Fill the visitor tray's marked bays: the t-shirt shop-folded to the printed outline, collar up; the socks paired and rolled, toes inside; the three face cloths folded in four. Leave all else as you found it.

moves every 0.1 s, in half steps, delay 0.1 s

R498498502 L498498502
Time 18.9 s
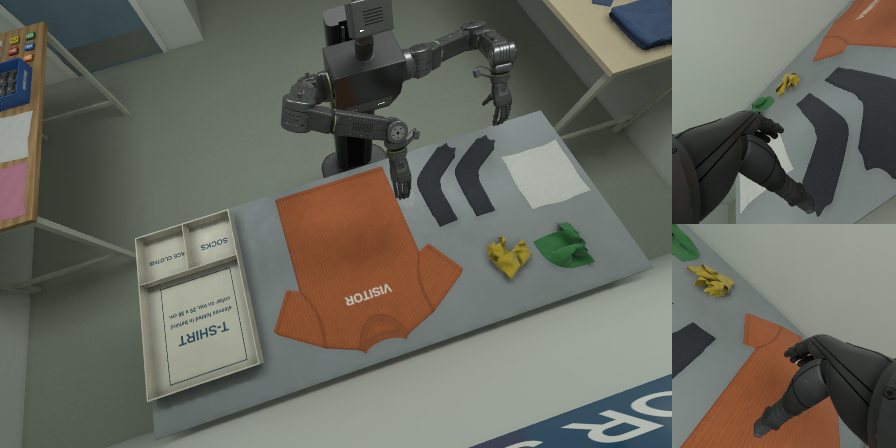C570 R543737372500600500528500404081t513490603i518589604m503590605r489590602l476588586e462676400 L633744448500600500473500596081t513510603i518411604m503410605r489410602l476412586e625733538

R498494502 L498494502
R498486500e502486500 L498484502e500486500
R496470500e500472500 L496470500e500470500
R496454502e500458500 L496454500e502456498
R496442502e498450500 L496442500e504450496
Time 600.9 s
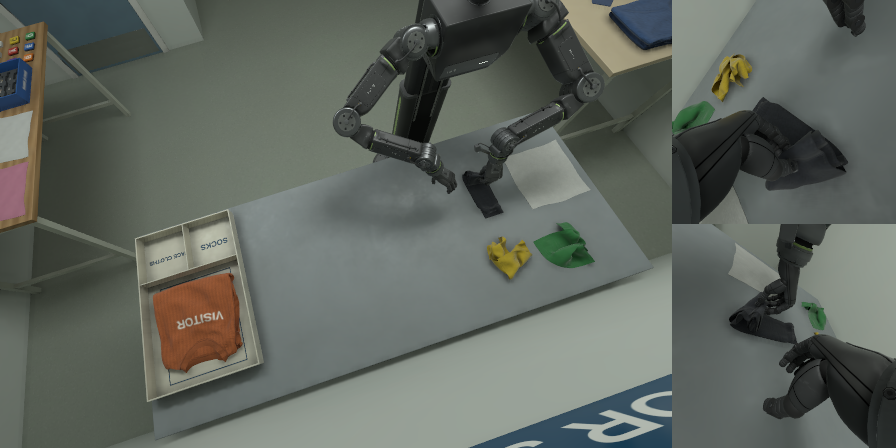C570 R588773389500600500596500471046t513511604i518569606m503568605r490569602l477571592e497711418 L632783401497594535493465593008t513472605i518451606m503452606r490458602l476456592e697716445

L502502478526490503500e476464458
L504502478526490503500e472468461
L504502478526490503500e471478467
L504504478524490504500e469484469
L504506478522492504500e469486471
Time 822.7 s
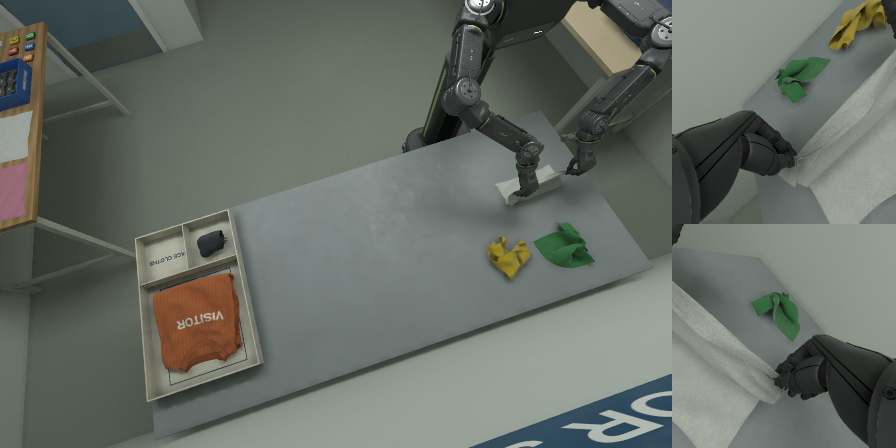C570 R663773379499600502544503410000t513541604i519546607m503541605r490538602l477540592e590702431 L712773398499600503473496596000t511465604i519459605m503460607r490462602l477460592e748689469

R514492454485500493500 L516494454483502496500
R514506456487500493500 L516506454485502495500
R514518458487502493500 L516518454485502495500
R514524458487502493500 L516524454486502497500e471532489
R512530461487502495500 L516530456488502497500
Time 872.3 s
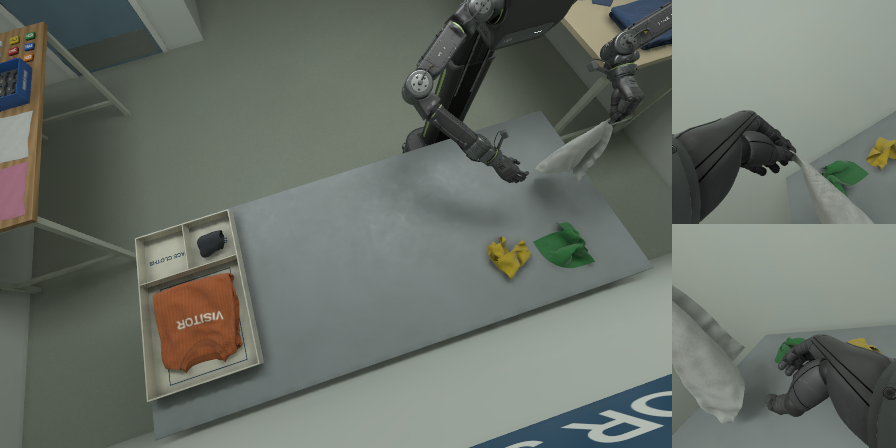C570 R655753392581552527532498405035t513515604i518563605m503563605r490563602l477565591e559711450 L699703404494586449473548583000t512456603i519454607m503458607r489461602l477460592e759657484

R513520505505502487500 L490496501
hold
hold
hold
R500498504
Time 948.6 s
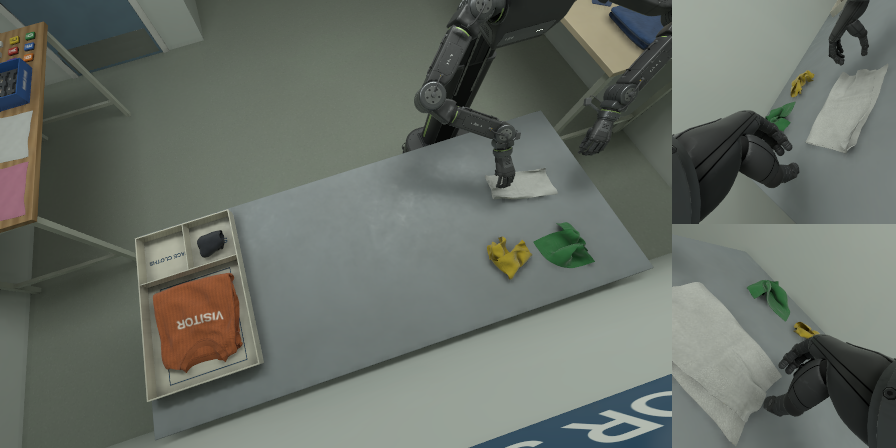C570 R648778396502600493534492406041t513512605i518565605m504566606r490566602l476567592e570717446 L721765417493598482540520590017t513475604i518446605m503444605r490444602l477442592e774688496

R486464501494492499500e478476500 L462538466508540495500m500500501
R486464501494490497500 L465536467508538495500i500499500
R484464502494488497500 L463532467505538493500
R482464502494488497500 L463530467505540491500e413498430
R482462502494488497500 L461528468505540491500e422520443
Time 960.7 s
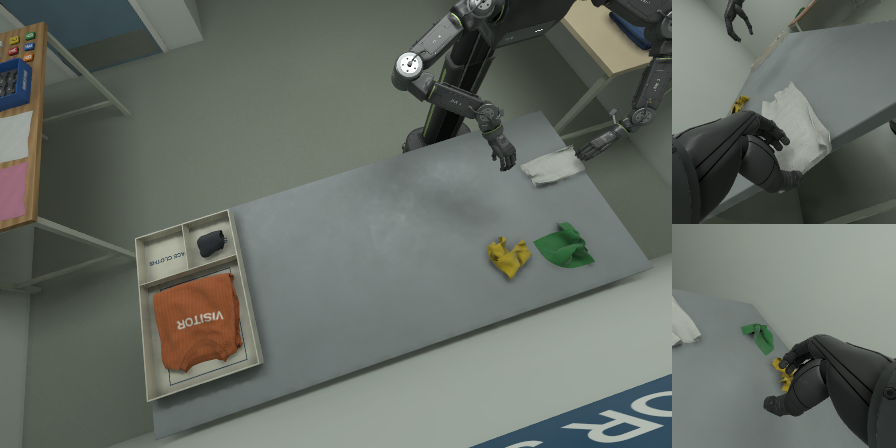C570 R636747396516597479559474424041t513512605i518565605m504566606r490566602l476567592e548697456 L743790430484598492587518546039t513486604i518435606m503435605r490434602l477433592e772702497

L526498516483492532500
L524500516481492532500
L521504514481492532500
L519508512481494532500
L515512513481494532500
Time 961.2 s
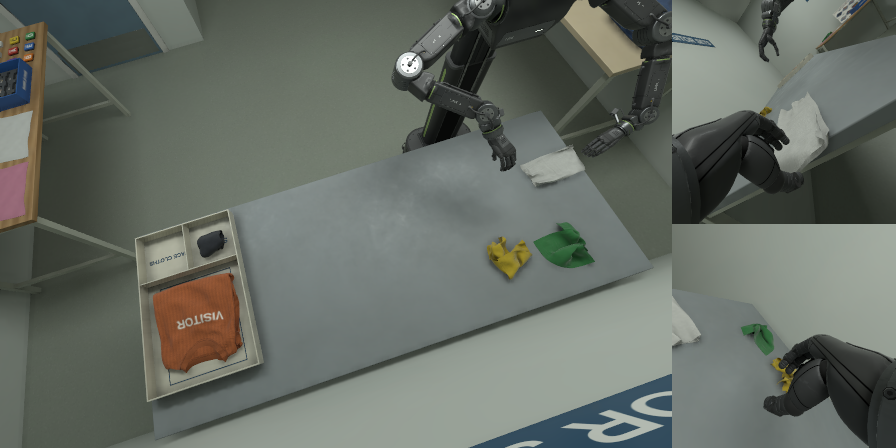C570 R636747396516597479559474424041t513512605i518565605m504566606r490566602l476567592e548697456 L748790432463590478577544547040t513487604i518434606m503434605r490434602l477432592e773711504

L513516511479494530500
L511518511481494528500
L509518509482496526500
L503512506488498519500
L499508506491498513500e456544486
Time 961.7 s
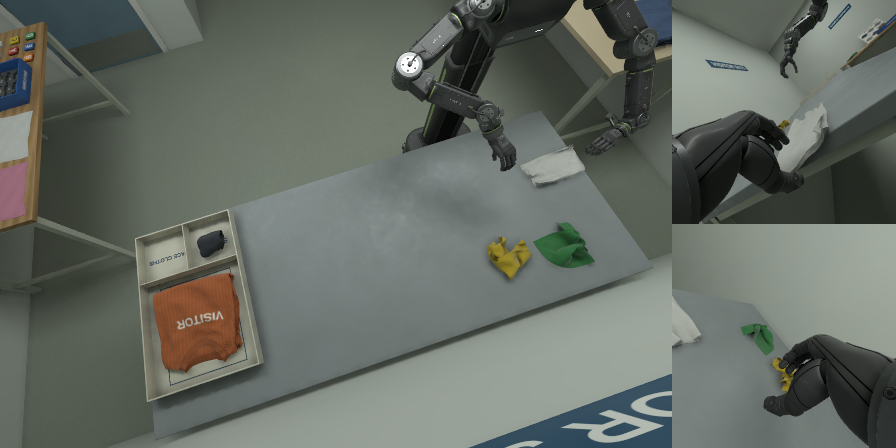C570 R636747396516597479559474424041t513512605i518565605m504566606r490566602l476567592e548697456 L751793434446577465564564542040t513487604i518434606m503434605r490434602l477432592e765724503

Le476528498
hold
hold
hold
hold
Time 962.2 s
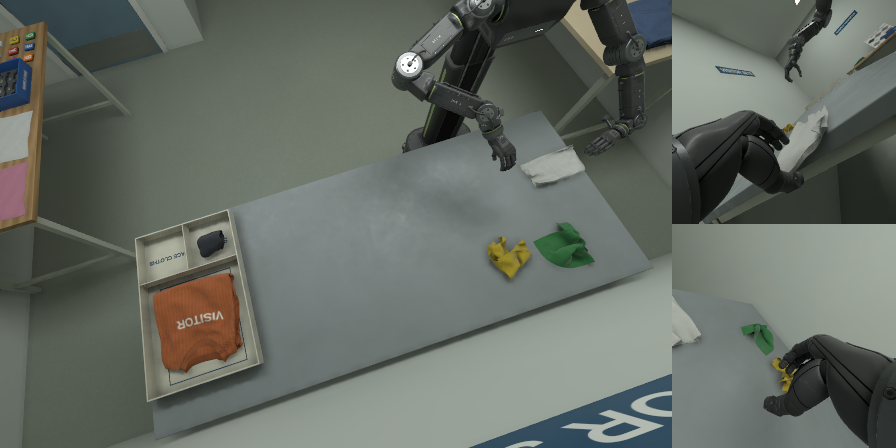C570 R636747396516597479559474424041t513512605i518565605m504566606r490566602l476567592e548697456 L751794434443572462560569540040t513487604i518434606m503434605r490434602l477432592e759729502

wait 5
L494500501500498500500
L492506499
L488510497502496498500
L483512496502496498500
L482512496502494496500
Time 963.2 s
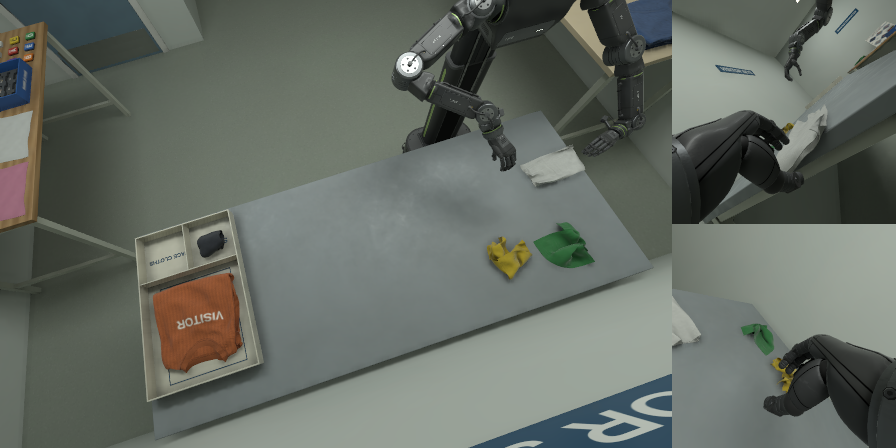C570 R636747396516597479559474424041t513512605i518565605m504566606r490566602l476567592e548697456 L750795434443573461560569541040t513487604i518434606m503434605r490434602l477432592e759730502

L479512494502494496500
L479508490502494496500
L479504488
L477500488
L477500488
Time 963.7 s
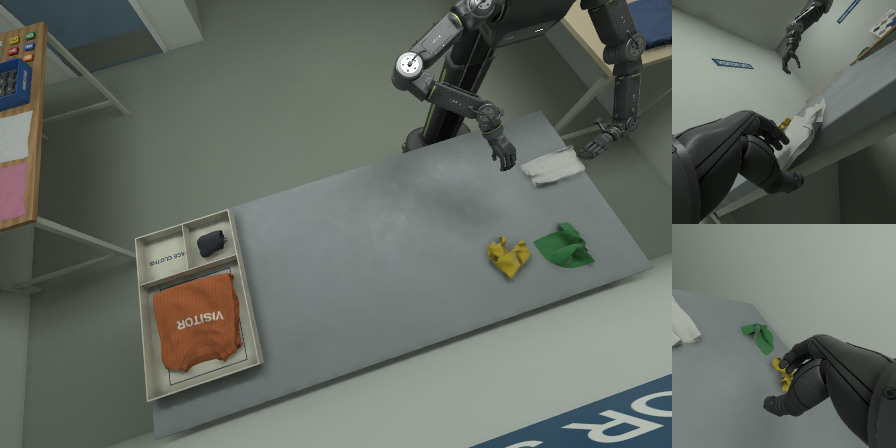C570 R636747396516597479559474424041t513512605i518565605m504566606r490566602l476567592e548697456 L746797431447575460560567544040t513487604i518434606m503434605r490434602l477432592e760730504

L477498488
L479498488
L483498490
L487500491
L491498495
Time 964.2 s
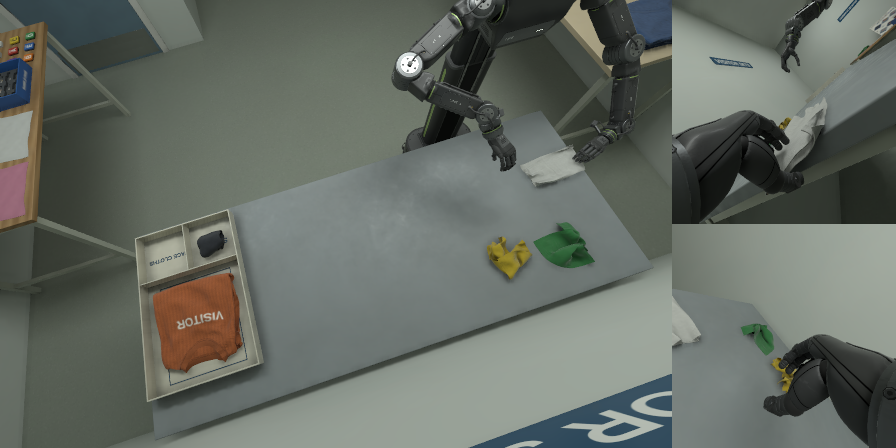C570 R636747396516597479559474424041t513512605i518565605m504566606r490566602l476567592e548697456 L741798428447575460560566545040t513487604i518434606m503434605r490434602l477432592e759730503

L494498499
hold
hold
hold
L502496504t500495500i500506500m500505500r500505500l500505500
L504494504
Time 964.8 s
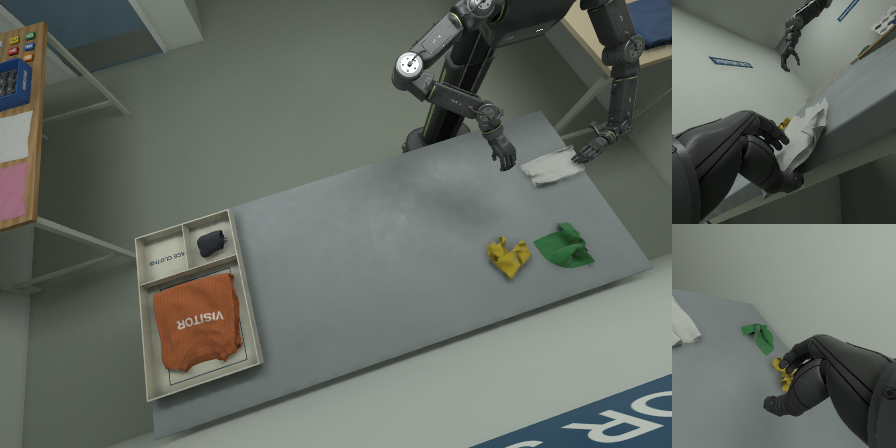C570 R636747396516597479559474424041t513512605i518565605m504566606r490566602l476567592e548697456 L740798427447575460560566545040t513487604i518434606m503434605r490434602l477432592e759730503

L505492506i500506500m500505500r500505500
L505492506t500496500i500506500m500505500r500505500l500505500
L505492506i500506500m500505500r500505500l500505500
L505492506t500497500i500506500m500505500r500505500l500505500
L507492505t500496500i500506500m500505500r500505500l500505500
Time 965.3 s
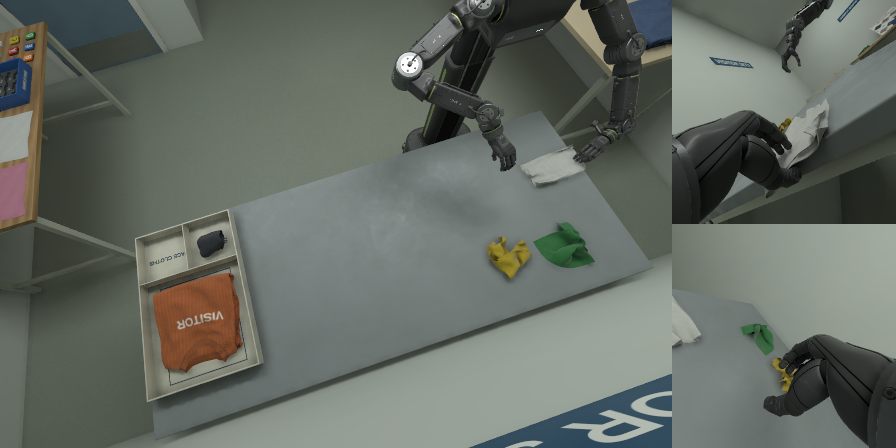C570 R636747396516597479559474424041t513512605i518565605m504566606r490566602l476567592e548697456 L741796428447575460560566545025t513481604i518445606m503443605r490442602l477441592e760730504

L506492503i500506500m500505500r500505500l500505500
L504492504t500496500i500506500m500505500r500505500l500505500
L504492504t500496500i500507500m500505500r500505500l500505500
Lt500496500i500507500m500505500r500505500l500505500
Lt500496500i500507499m500505500r500505500l500505500
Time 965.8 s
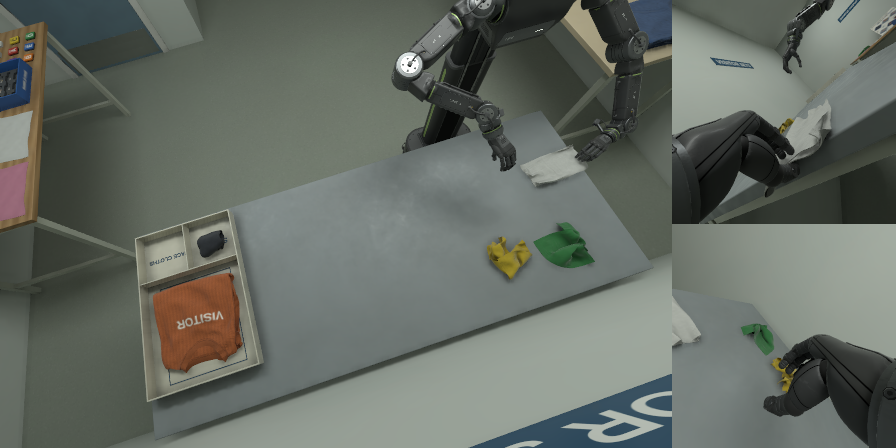C570 R636747396516597479559474424041t513512605i518565605m504566606r490566602l476567592e548697456 L742795429447575460560566545012t513476604i518453606m503450605r490450602l477448592e762729505

Lt499496500i500507498m500506500r500505500l500505500
Lt499495500i500506498m500506500r500505500l500505500
Lt500495500m500506500r500505500l500505500
Lt500494500m500506500r500505500l500506500
Lt500493500r500505500l500505500
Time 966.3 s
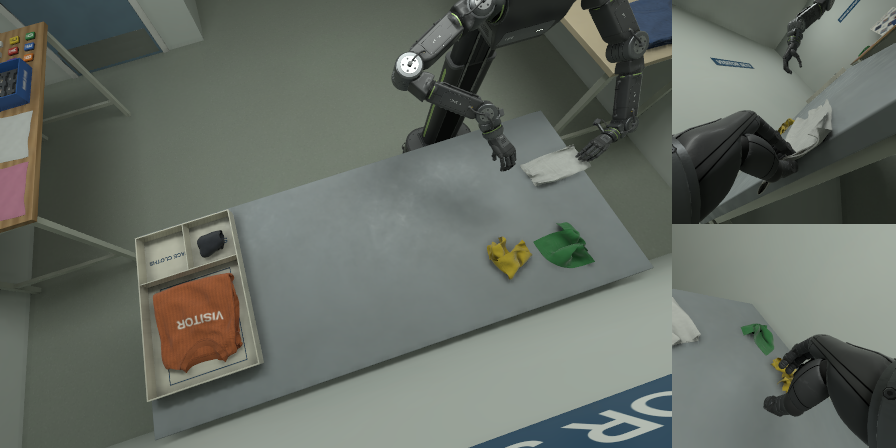C570 R636747396516597479559474424041t513512605i518565605m504566606r490566602l476567592e548697456 L742795429447575460560566545001t513472605i518459605m503458606r490457602l477456592e762728505

Lt500492499r500504500
Li499501500
Lt501488496i499505498m500505497
Lt502481493i498509496m501507496
Lt503476491i498512495m501508496
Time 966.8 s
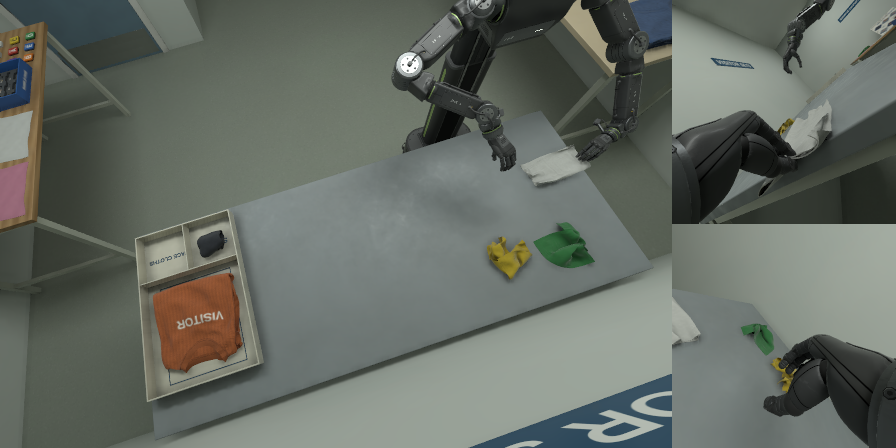C570 R636747396516597479559474424041t513512605i518565605m504566606r490566602l476567592e548697456 L742795429447575460560567545000t512471606i518459605m503460606r490462602l477460592e762728505

hold
hold
Li496509496
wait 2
L498494502502500498500
L496486500
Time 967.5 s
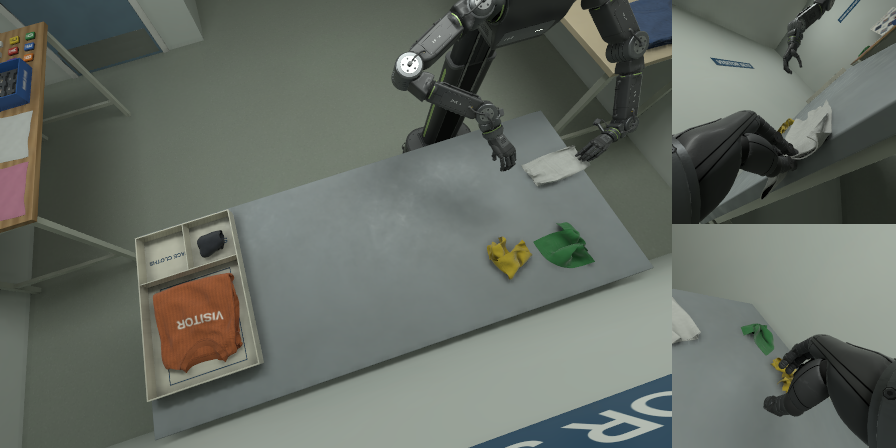C570 R636747396516597479559474424041t513512605i518565605m504566606r490566602l476567592e548697456 L742795429447575460560566545000t512469606i521462604m502461606r490462602l477460592e762728505

L496476498504502496500
L494468497503504494500
L492462497505506491500
L488458497507506489500
L485456495507506489500
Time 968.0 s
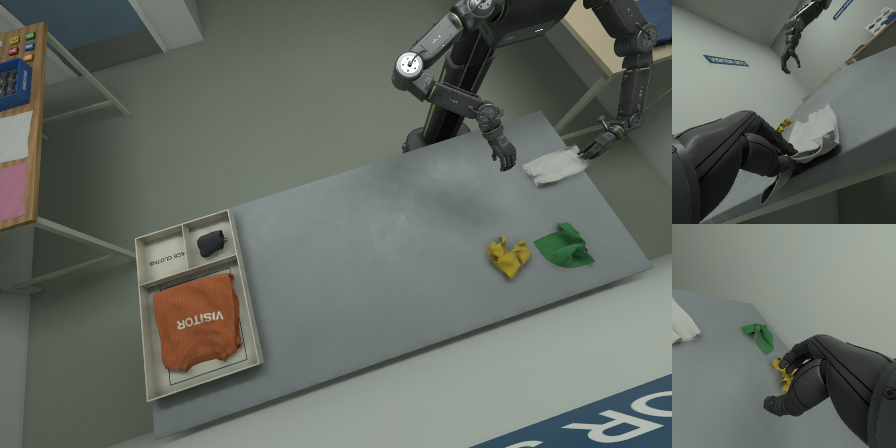C570 R636747396516597479559474424041t513512605i518565605m504566606r490566602l476567592e548697456 L741789428450578464564562545000t512469605i521462604m502461606r490462602l477460592e767724507

L483456496507504489500
L482458496507504489500
L479458494509506489500
L479460494507506489500
L479464494507504491500t503478491
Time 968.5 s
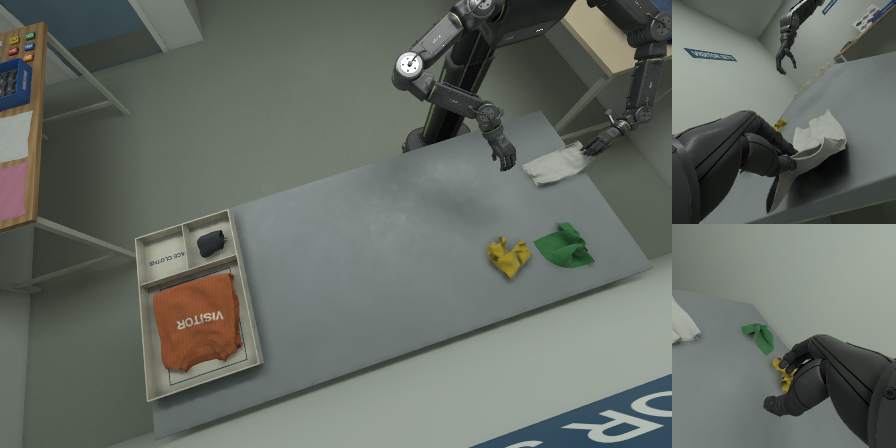C570 R636747396516597479559474424041t513512605i518565605m504566606r490566602l476567592e548697456 L738781427455585471571553546000t512468605i521462604m502460606r490462602l477460592e772715509

L482472496505504491500
L484478498
L490486499502502496500
hold
hold
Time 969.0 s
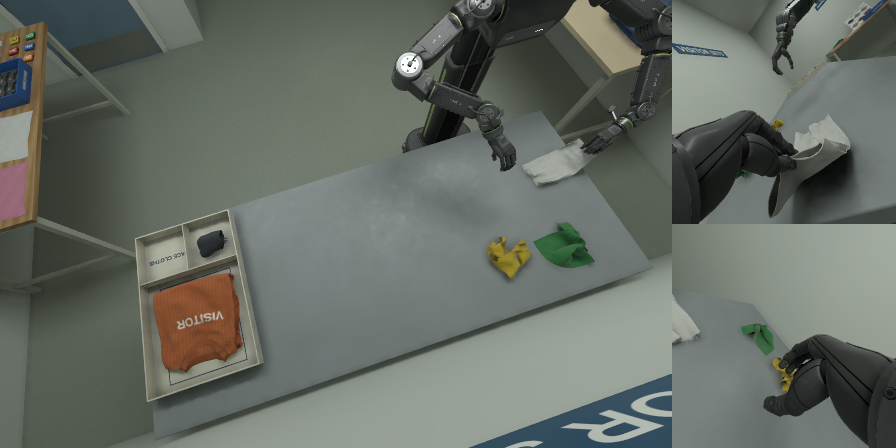C570 R636747396516597479559474424041t513512605i518565605m504566606r490566602l476567592e548697456 L735776426459588475574548546000t512468605i521462604m502460606r490462602l477460592e774710508

hold
L492486499502500500500
L486474497502498498500
L477458494504496496500
L469448493503494494500
L463438492505494491500
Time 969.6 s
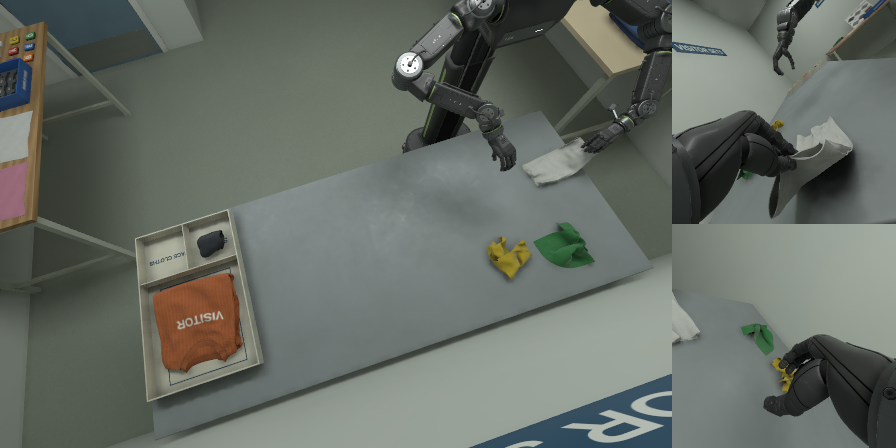C570 R636747396516597479559474424041t513512605i518565605m504566606r490566602l476567592e548697456 L733772425461589475575547548000t512468605i521462604m502460606r490462602l477460592e775707508

L459432490505494491500e511440487
L454428486505492491500
L452428487505490491500
L450428485503486494500
L448430485504484496500
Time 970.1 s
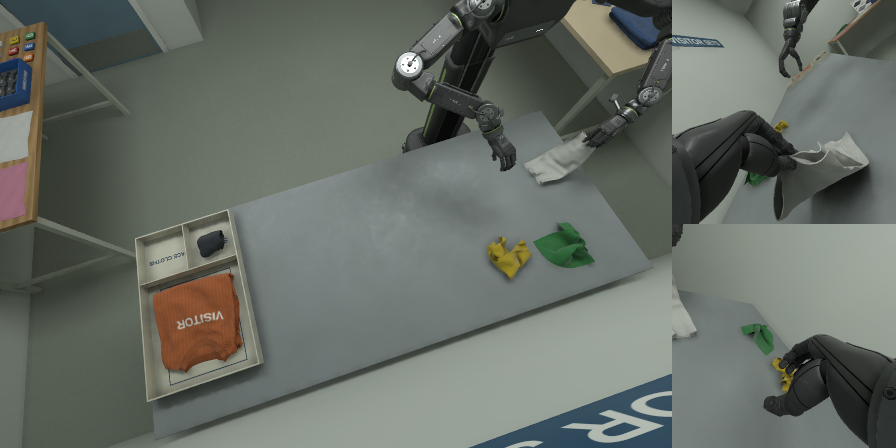C570 R636747396516597479559474424041t513512605i518565605m504566606r490566602l476567592e548697456 L724758422468592477574540554000t512468605i521462604m502460606r490462602l477460592e778694506

L446430483502482498500
L446430481502480498500
L450432481502480498500
L454434482502478498500
L458436486502474498500
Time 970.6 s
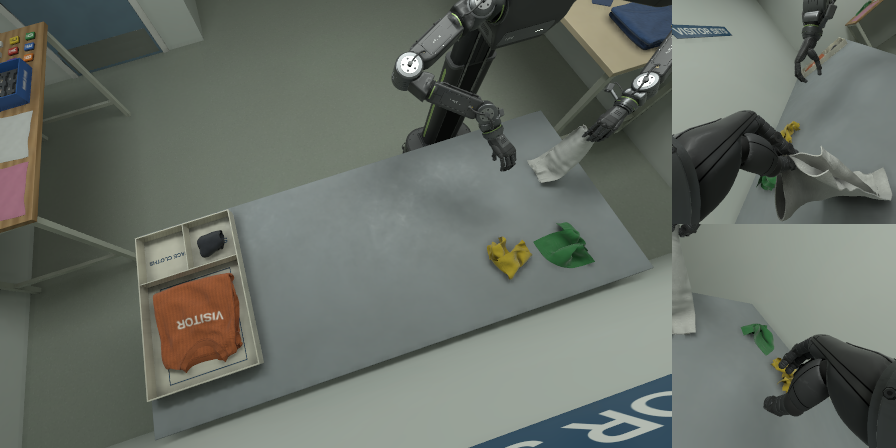C570 R636747396516597479559474424041t513512605i518565605m504566606r490566602l476567592e548697456 L713743417474593475567537565000t512468605i521462604m502460606r490462602l477460592e775677499

L465438487500468498500
L473442489500466498500
L479448490500468498500
L485458493500472500500
L490468497498478500500e465454491
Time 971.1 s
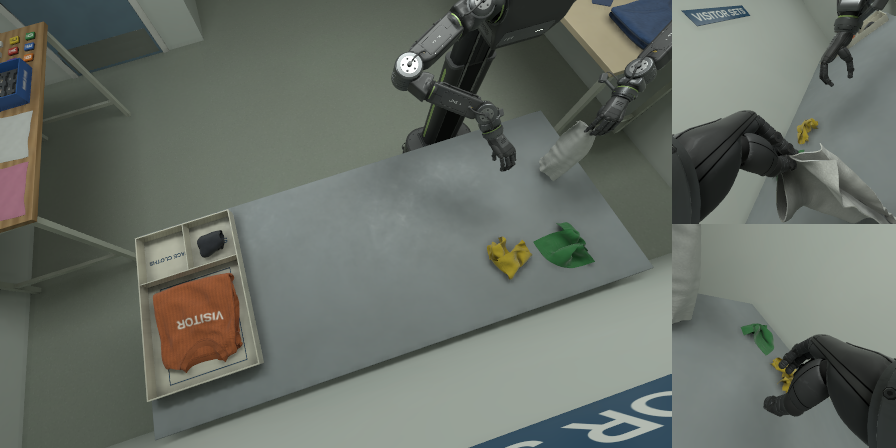C570 R636747396516597479559474424041t513512605i518565605m504566606r490566602l476567592e548697456 L705730414481594470551535578000t512468605i521462604m502461606r490462602l477460592e764653491

L496482498e482476496
L500492500500494498500e492492497
Le498498498
hold
hold
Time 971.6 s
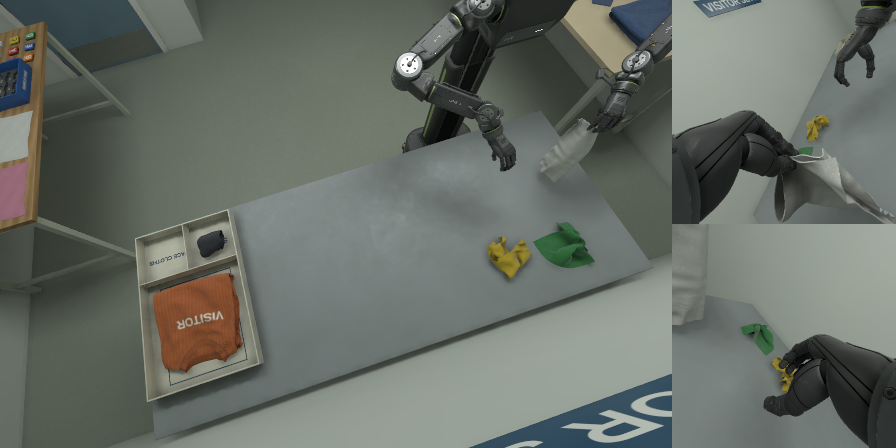C570 R636747396516597479559474424041t513512605i518565605m504566606r490566602l476567592e548697456 L704726413485593468543535583000t512468605i521462604m502461606r490462602l477460592e760647490

hold
hold
L500498504
hold
hold
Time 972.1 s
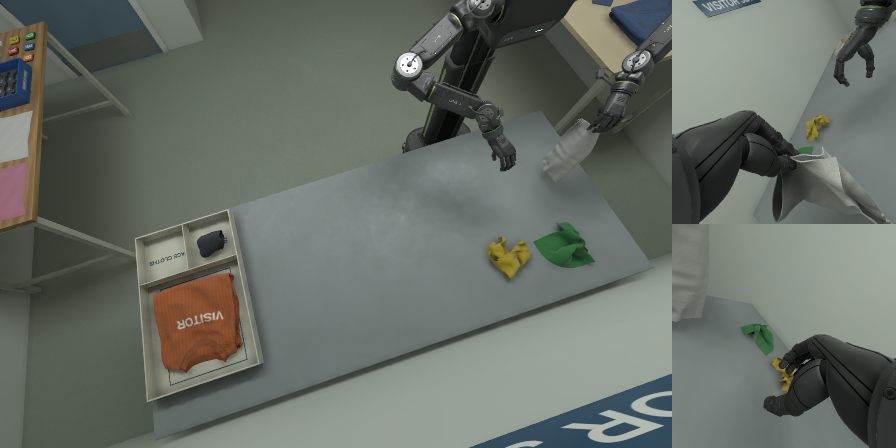C570 R636747396516597479559474424041t513512605i518565605m504566606r490566602l476567592e548697456 L704726413485594468543535583000t512468605i521462604m502461606r490462602l477460592e760647491

hold
hold
hold
hold
hold
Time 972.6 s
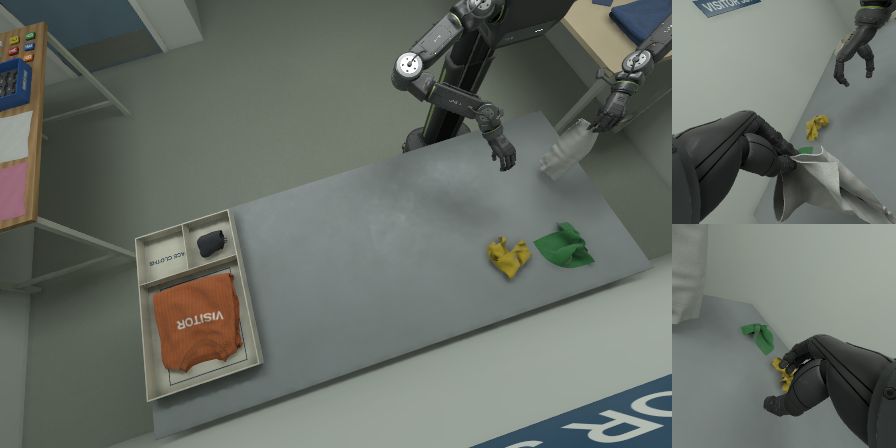C570 R636747396516597479559474424041t513512605i518565605m504566606r490566602l476567592e548697456 L704726413485594468543535583000t512468605i521462604m502461606r490462602l477460592e760647491

hold
hold
hold
hold
hold
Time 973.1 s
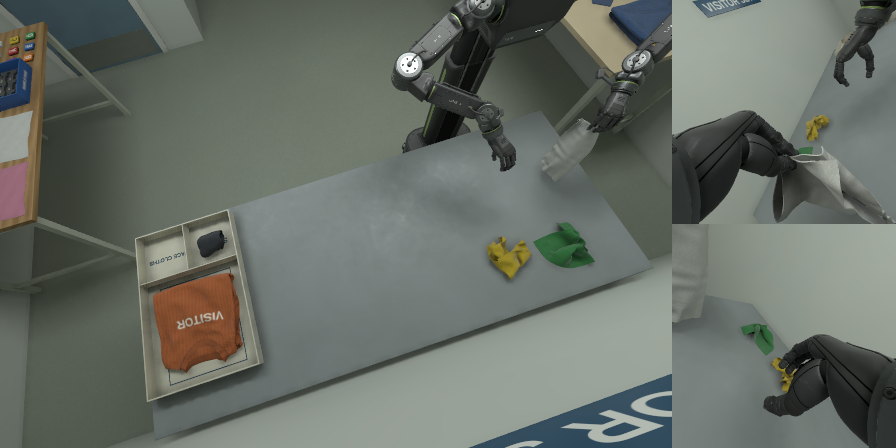C570 R636747396516597479559474424041t513512605i518565605m504566606r490566602l476567592e548697456 L704726413485594468543535583000t512468605i521462604m502461606r490462602l477460592e760647491

hold
hold
hold
hold
hold
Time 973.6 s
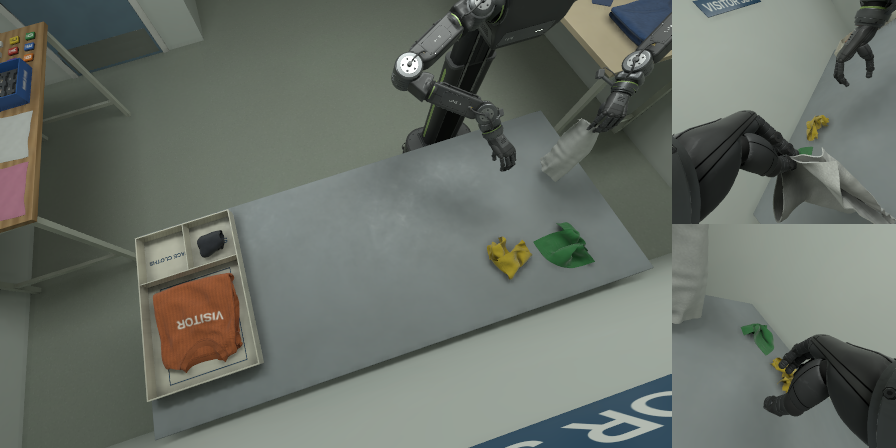C570 R636747396516597479559474424041t513512605i518565605m504566606r490566602l476567592e548697456 L704726413485594468543535583000t512468605i521462604m502461606r490462602l477460592e760647491

hold
hold
hold
hold
L504496502498494500500
L508492501498488500500
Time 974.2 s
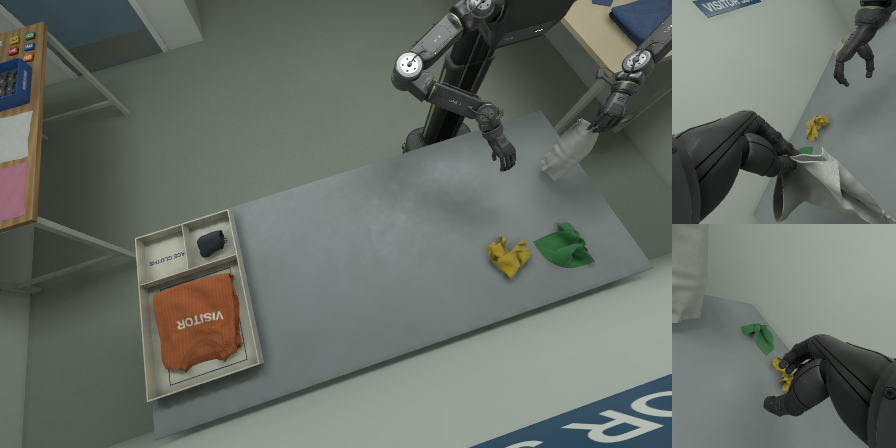C570 R636747396516597479559474424041t513512605i518565605m504566606r490566602l476567592e548697456 L704726413485594468543535583000t512468605i521462604m502461606r490462602l477460592e760647491

L512488503498482502500e498494504
L516486502498476500500e501494506
L520484502498472500500e501492506
L522482502498468500500e496488504
L524482504496466500500e496490504
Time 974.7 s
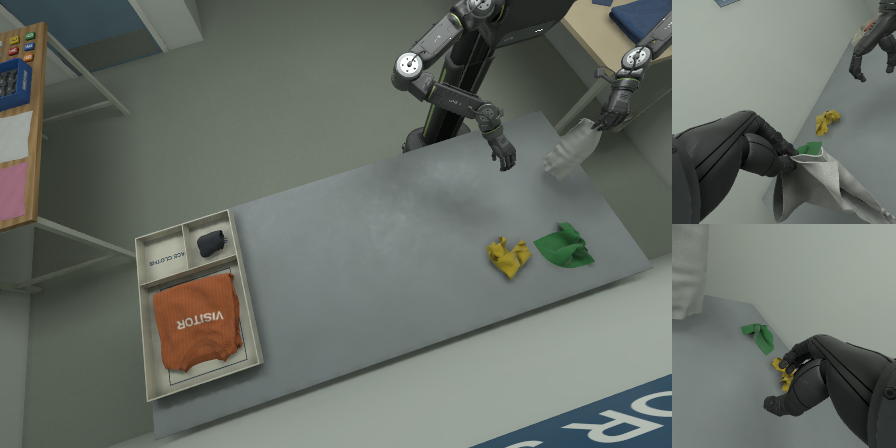C570 R636747396516596479559474424041t513512605i518565605m504566606r490566602l476567592e548697456 L707724413489593465531537588000t512468605i521462604m502461606r490462602l477460592e759645492

L522482504496466500500e500496504
L524482504496466500500e502502504
L524480502498466502500e504506502
L524480502498466502500e508510501
L522482502498466500500e508514497
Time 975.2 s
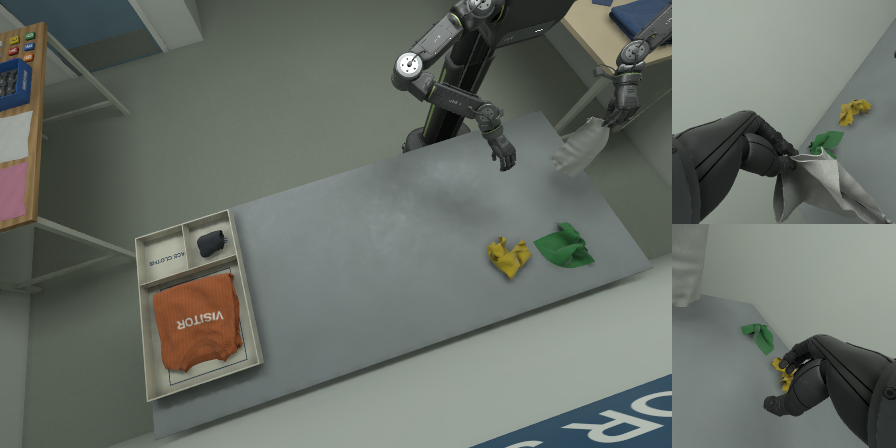C570 R636747396516597479559474424041t513512605i518565605m504566606r490566602l476567592e548697456 L713720413498592461507539592000t512468605i521462604m502461606r490462602l477460592e760644493

L520484502498468500500e510518495
L520484502498470500500e510520495
L516486502498476500500e508518495
L512490503498482500500e506516495
L508492503498488500500
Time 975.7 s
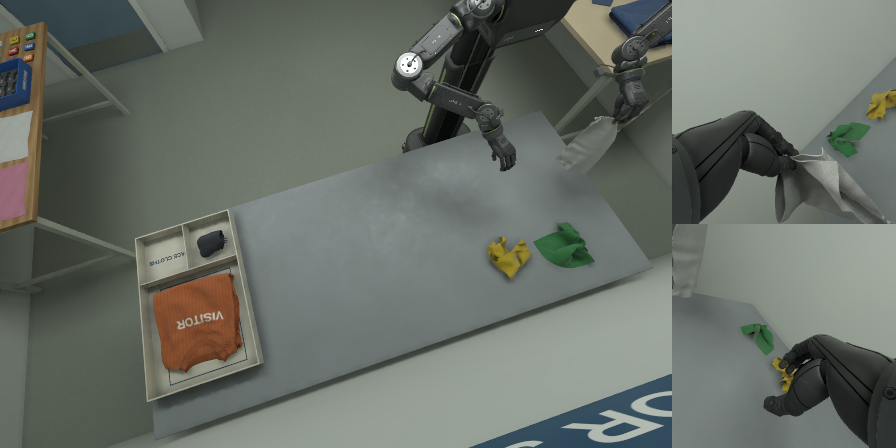C570 R636747396516597479559474424041t513512605i518565605m504566606r490566602l476567592e548697456 L717717413506592461486540591000t512468605i521462604m502461606r490462602l477460592e762648493

hold
hold
hold
L500500502
hold
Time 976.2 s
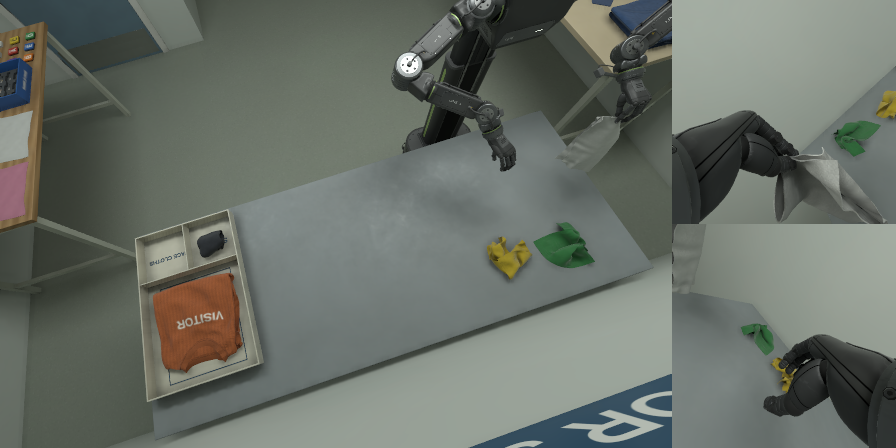C570 R636747396516596479559474424041t513512605i518565605m504566606r490566602l476567592e548697456 L718716413508591460481541589000t512468605i521462604m502461606r490462602l477460592e763649493

hold
hold
hold
hold
B500496500
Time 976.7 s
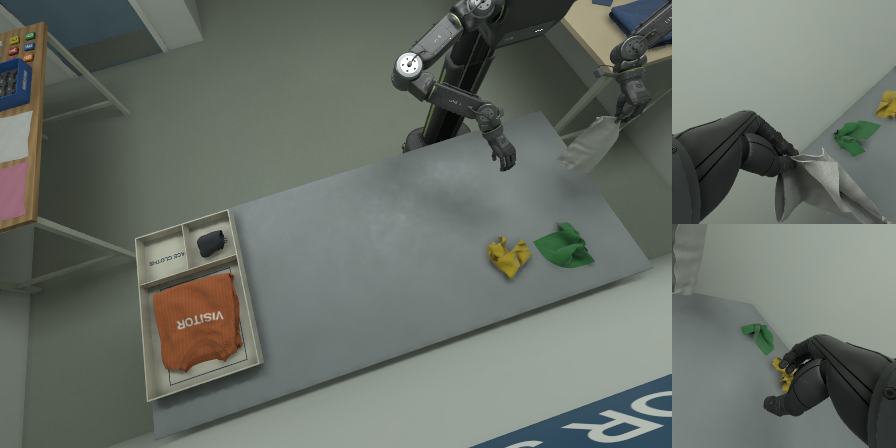C570 R636747396516597479559474424041t513512605i518565605m504566606r490566602l476567592e548697456 L718716412508591460481541589000t512468605i521462604m502461606r490462602l477460592e762649493

B500491500
B499486500
B499481500
B499476500
B499472500
